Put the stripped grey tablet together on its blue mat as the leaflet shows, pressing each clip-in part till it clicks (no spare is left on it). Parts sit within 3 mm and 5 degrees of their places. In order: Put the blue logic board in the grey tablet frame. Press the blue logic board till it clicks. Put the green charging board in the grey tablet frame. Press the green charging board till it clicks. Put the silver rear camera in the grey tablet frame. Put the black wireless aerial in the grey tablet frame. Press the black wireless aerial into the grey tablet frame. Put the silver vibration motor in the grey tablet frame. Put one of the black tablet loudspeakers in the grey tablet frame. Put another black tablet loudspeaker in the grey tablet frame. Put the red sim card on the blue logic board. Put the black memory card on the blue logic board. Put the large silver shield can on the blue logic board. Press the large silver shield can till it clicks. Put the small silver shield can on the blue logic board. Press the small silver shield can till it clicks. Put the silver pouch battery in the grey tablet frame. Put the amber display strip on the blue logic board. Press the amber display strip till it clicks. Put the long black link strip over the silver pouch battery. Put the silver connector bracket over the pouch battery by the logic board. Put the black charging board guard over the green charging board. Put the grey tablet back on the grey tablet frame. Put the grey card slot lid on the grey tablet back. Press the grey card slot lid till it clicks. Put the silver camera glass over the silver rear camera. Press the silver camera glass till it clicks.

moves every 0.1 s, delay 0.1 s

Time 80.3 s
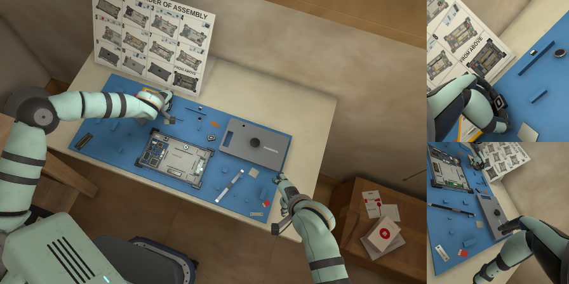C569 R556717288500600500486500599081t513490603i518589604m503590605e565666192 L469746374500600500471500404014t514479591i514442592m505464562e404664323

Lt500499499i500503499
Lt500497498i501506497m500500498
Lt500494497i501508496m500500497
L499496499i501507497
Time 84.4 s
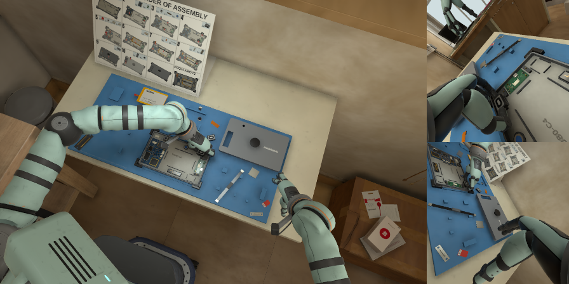C569 R555717288500600500486500599081t513490603i518589604m503590605e565667192 L499745330500600500407500536012t514478590i514444592m505463553e408688325

L499500499500501500500t500501500i500499500
Lt500502500
L499500499500500500500i500498500
hold
L498499499
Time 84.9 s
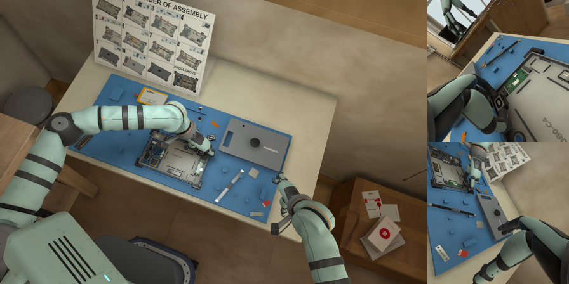C569 R555717288500600500486500599081t513490603i518589604m503590605e565667192 L499745331500600500407500537014t514480590i514443591m505463553e408689325

L498495499
L499491500
L500488501
L500488503m500501504
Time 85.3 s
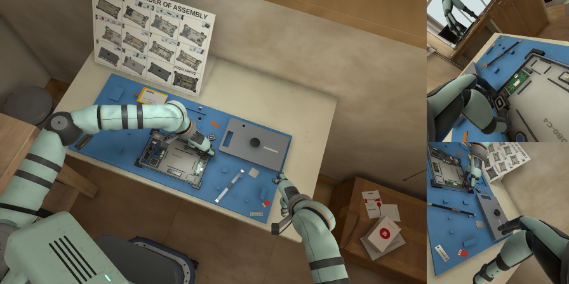C569 R556717288500600500486500599081t513490603i518589604m503590605e565667192 L499743331500600500407500537015t514480590i514442591m505463553e408688325

L500492502m500501506
L499496500m500501506
Lm500500505
Lm500500504
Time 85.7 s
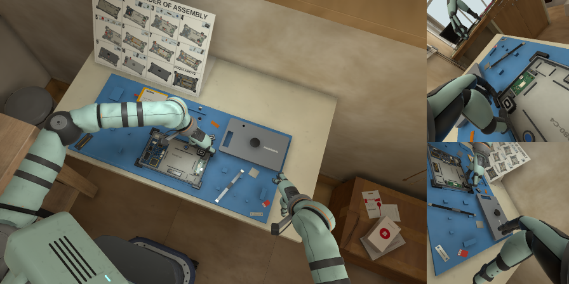C569 R556717288500600500486500599081t513490603i518589604m503590605e565667192 L499740332500600500407500537015t514480590i514442591m505464559e408686325

L499498500500499500500t499501500i499498500
L501497503500495500500
L503496507500490500500i500499500
L506496515500481500500t500501500
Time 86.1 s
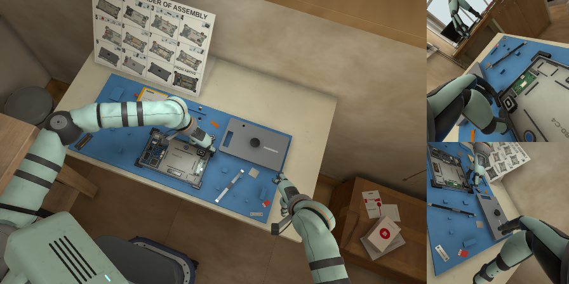C569 R556717288500600500486500599081t513490603i518589604m503590605e565667192 L500740333500600500405500532016t514481590i514440591m505464562e409685325

L510497521500474500500
L511498523500472500500e514485494
L511498522501473499500
L508499515501480499500
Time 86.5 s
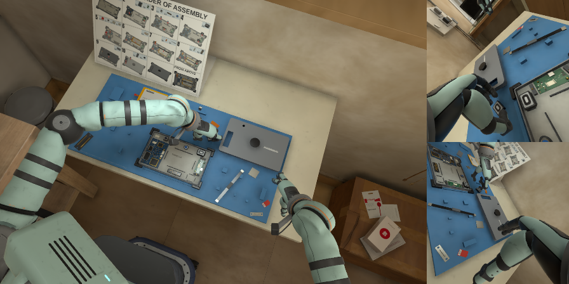C569 R556717288500600500486501599081t513490603i518589604m503590605e565667192 L505740342499600499400499494017t514482590i514440591m505464562e414679323

L503500509501488499500
L500501504501494500500
L499499501
hold
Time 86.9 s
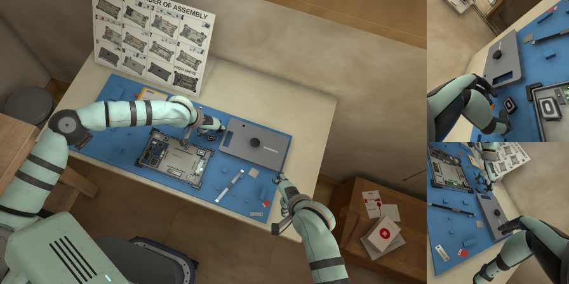C569 R556717288500600500486500599081t513490603i518589604m503590605e565667192 L507740346500600500402500478017t514482590i514440591m505464562e416678322

hold
L499505496
L499512494
L499512496
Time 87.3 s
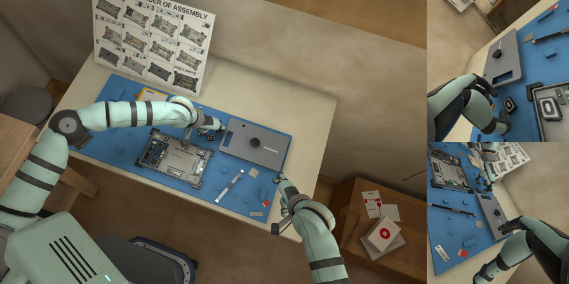C569 R556717288500600500486500599081t513490603i518589604m503590605e565667192 L507742345500600500402500478017t514482590i514440591m505464562e416679322

L499509498
L499505498
hold
hold
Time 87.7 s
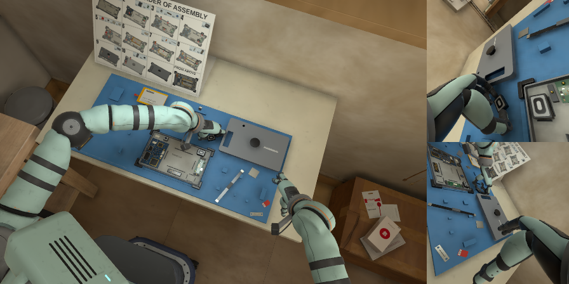C569 R556717288500600500486500599081t513490603i518589604m503590605e565667192 L507746344500600500402500478017t514482590i514440591m505464562e417680322

Lt500497500i500503500
Lt501495500i501505500
hold
Lt500498500
Lt500499499i500502499
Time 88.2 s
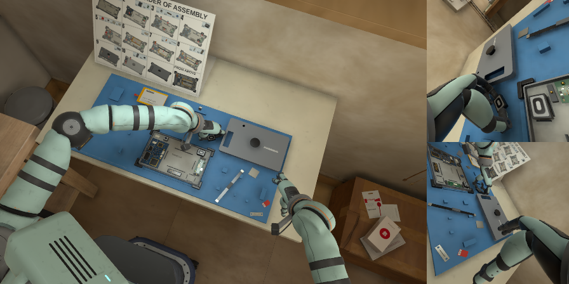C569 R556717288500600500486500599081t513490603i518589604m503590605e565667192 L507746344500600500402500478012t514479591i515443592m505464562e417680322

Lt500496498i500505498m500500498
Lt501494498i501507497m500500497
L498496499
L498493499t501492498i502508497m500500497
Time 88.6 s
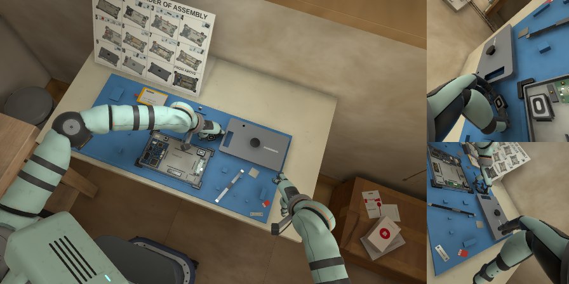C569 R556717288500600500486500599081t513490603i518589604m503590605e565667192 L507746344500600500402500478012t514478590i515444591m505464560e416680322

L499491499i501508497m500500497
L499491499t500492497
Lm500500497
hold
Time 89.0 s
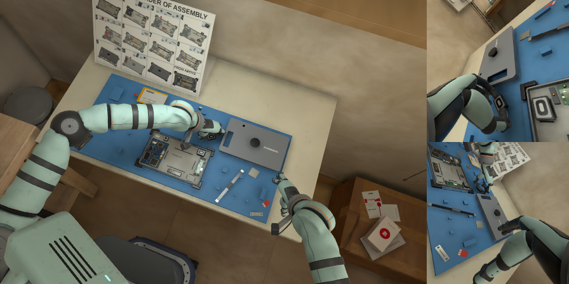C569 R556717288500600500486500599081t513490603i518589604m503590605e565667192 L507744344500600500402500478012t515478591i514444591m505464557e416679322

hold
L496494493500503500500m500499498
L492491484500508500500
L485492471500514500500e484492505
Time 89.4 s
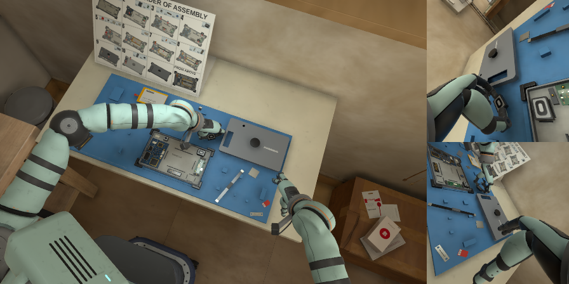C569 R556717288500600500486501599081t513490603i518589604m503590605e565667192 L507743343500600500402500480012t514478591i514444592m505463555e415678322

L480496458500519500500
L478498452500522500500
L477499450499524500500
L478499452499523500500
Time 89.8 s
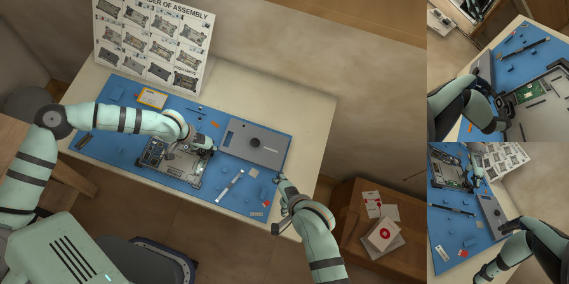C569 R555717288500600500486500599081t513490603i518589604m503590605e565667192 L498741325500600501401500511012t514478591i514444592m505463553e404675325

L480500458499521500500e489505503
L486504471499515501500e494507502
L492507483499508501500e499509501
L496505492
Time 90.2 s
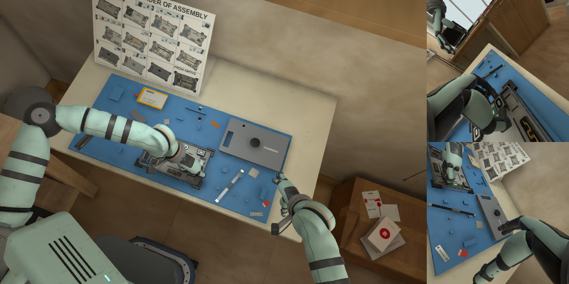C569 R555717288500600500486500599081t513490603i518589604m503590605e565667192 L491742310500600501406500535012t514478591i514444592m505463553e401676326

hold
hold
hold
L499501500
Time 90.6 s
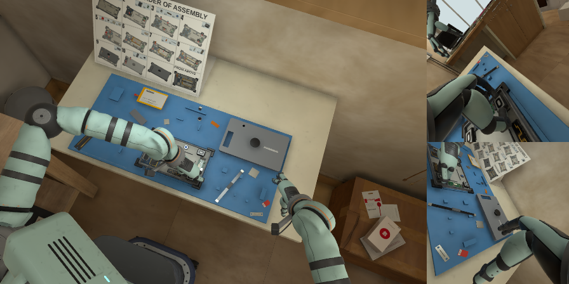C569 R556717288500600500486501599081t513490603i518589604m503590605e565667192 L491744309500600500407500537012t514478591i514444592m505463553e401678326

L499504499
L499503499
Lt500494498i501506498m500500499
Lt500498499i500502499m500500499
Lt500501500i500499500m500500501
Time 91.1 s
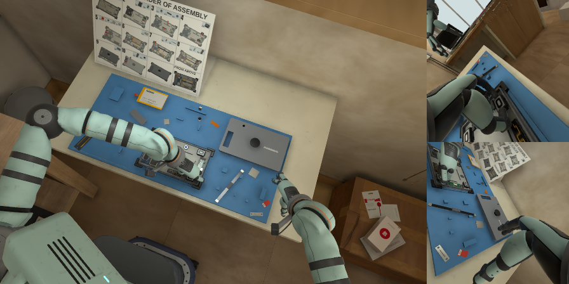C569 R555717288500600500486500599081t513490603i518589604m503590605e565667192 L491745309500600500407500537012t514478591i514444592m505463553e401679326

Lt500502500m500500501
Li500498500
hold
L499499499
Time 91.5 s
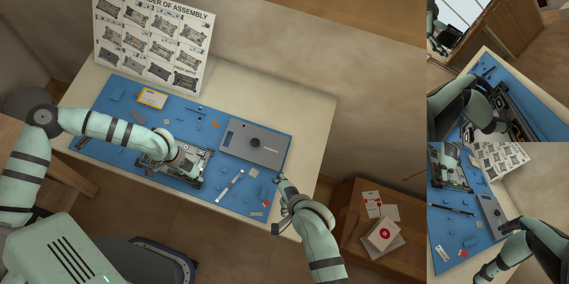C569 R555717288500600500486500599081t513490603i518589604m503590605e565667192 L491745309500600500407500537014t514480591i514443591m505463554e401679326

L499495499
L499490500i499498501
L499488502
L500488503i500499500m500501503
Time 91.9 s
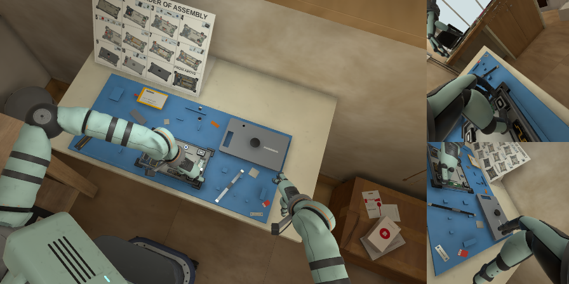C569 R556717288500600500486500599081t513490603i518589604m503590605e565667192 L491743309500600500407500537015t514480591i514442591m505463554e400677326

L500492502m500500505
Lm500501506
Lm500500505
Lm500500504
